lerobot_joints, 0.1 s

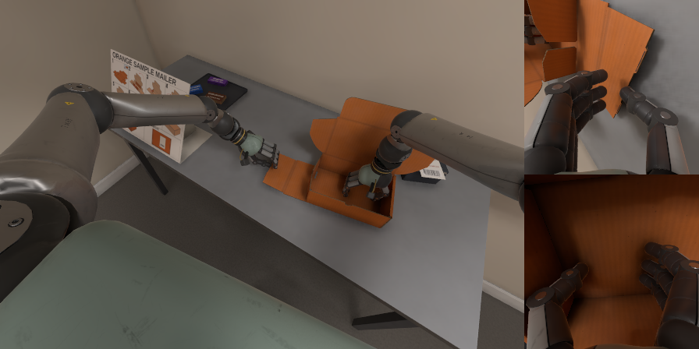R joints 83 13 -111 58 -67 6 47, 623 -120 20, 0 1 -100, -1 100 1, 68, tips 0 -40 144, 23 49 146, 0 46 146, -23 45 146. L joints 72 52 -102 79 -31 26 48, 604 212 46, 19 -68 -71, -17 69 -71, 16, tips 0 20 146, 23 -14 147, 0 -14 147, -23 -14 147. Torso joints 754. Base. Head 24 54. Camera 118 34 691, 53 23 -81, 41 -91 0
{"right_j1.pos": 82.9, "right_j2.pos": 12.6, "right_j3.pos": -111.1, "right_j4.pos": 57.9, "right_j5.pos": -66.6, "right_j6.pos": 6.2, "right_j7.pos": 47.1, "right_grip.pos": 54, "right_thumb_x.pos": 0.0, "right_thumb_y.pos": -39.7, "right_thumb_z.pos": 144.3, "right_index_x.pos": 23.0, "right_index_y.pos": 48.7, "right_index_z.pos": 146.2, "right_middle_x.pos": 0.0, "right_middle_y.pos": 46.4, "right_middle_z.pos": 146.0, "right_ring_x.pos": -23.0, "right_ring_y.pos": 44.7, "right_ring_z.pos": 146.0, "left_j1.pos": 72.2, "left_j2.pos": 51.7, "left_j3.pos": -101.9, "left_j4.pos": 79.0, "left_j5.pos": -30.5, "left_j6.pos": 26.2, "left_j7.pos": 47.5, "left_grip.pos": 13, "left_thumb_x.pos": 0.0, "left_thumb_y.pos": 20.0, "left_thumb_z.pos": 146.4, "left_index_x.pos": 23.0, "left_index_y.pos": -14.1, "left_index_z.pos": 146.7, "left_middle_x.pos": 0.0, "left_middle_y.pos": -13.8, "left_middle_z.pos": 146.7, "left_ring_x.pos": -23.0, "left_ring_y.pos": -13.8, "left_ring_z.pos": 146.6, "t1.pos": 754.3, "forward.pos": 0.0, "left.pos": 0.0, "turn_left.pos": 0.0, "pan.pos": 24.1, "tilt.pos": 54.4}

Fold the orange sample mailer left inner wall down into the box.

{"right_j1.pos": 81.5, "right_j2.pos": 11.9, "right_j3.pos": -112.0, "right_j4.pos": 55.9, "right_j5.pos": -65.9, "right_j6.pos": 6.3, "right_j7.pos": 46.7, "right_grip.pos": 57, "right_thumb_x.pos": 0.0, "right_thumb_y.pos": -43.6, "right_thumb_z.pos": 145.2, "right_index_x.pos": 23.0, "right_index_y.pos": 46.8, "right_index_z.pos": 146.9, "right_middle_x.pos": 0.0, "right_middle_y.pos": 44.0, "right_middle_z.pos": 146.8, "right_ring_x.pos": -23.0, "right_ring_y.pos": 43.3, "right_ring_z.pos": 146.9, "left_j1.pos": 74.2, "left_j2.pos": 52.0, "left_j3.pos": -100.4, "left_j4.pos": 82.7, "left_j5.pos": -32.5, "left_j6.pos": 24.5, "left_j7.pos": 50.1, "left_grip.pos": 8, "left_thumb_x.pos": 0.0, "left_thumb_y.pos": 14.0, "left_thumb_z.pos": 144.4, "left_index_x.pos": 23.0, "left_index_y.pos": -14.0, "left_index_z.pos": 146.7, "left_middle_x.pos": 0.0, "left_middle_y.pos": -14.4, "left_middle_z.pos": 146.9, "left_ring_x.pos": -23.0, "left_ring_y.pos": -14.6, "left_ring_z.pos": 145.8, "t1.pos": 753.2, "forward.pos": 0.0, "left.pos": 0.0, "turn_left.pos": 0.0, "pan.pos": 23.9, "tilt.pos": 54.4}
